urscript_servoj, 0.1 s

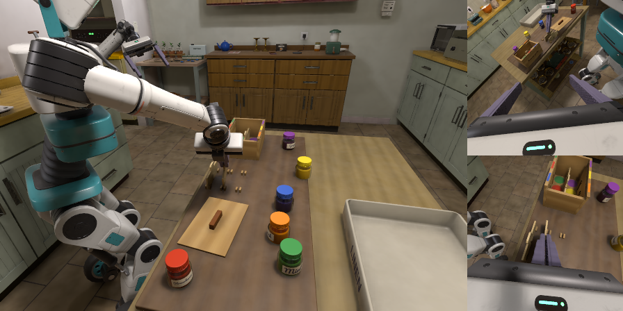R joints 42 112 -70 116 -44 38 -69, 362 -416 85, 43 45 -79, 72 -69 0, 3. L joints 58 61 -27 109 -62 87 -52, 421 181 297, 9 -76 -65, -97 7 -22, 128. Torso joints 311. Base. Camera -61 -994 503, 55 69 -48, 77 -63 -2
servoj([0.7379, 1.9581, -1.2170, 2.0180, -0.7593, 0.6557, -1.2092]) # right
rq_move(248) # right
servoj([1.0147, 1.0686, -0.4781, 1.8998, -1.0815, 1.5245, -0.9041]) # left
rq_move(0) # left
set_torso([0.311])
set_base([0.000, 0.000, 0.0000])

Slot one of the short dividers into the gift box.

servoj([0.7640, 1.9711, -1.2444, 2.0127, -0.7225, 0.6651, -1.2513]) # right
rq_move(255) # right
servoj([1.0123, 1.0704, -0.4771, 1.9011, -1.0810, 1.5234, -0.9053]) # left
set_base([0.000, 0.000, -0.0001])
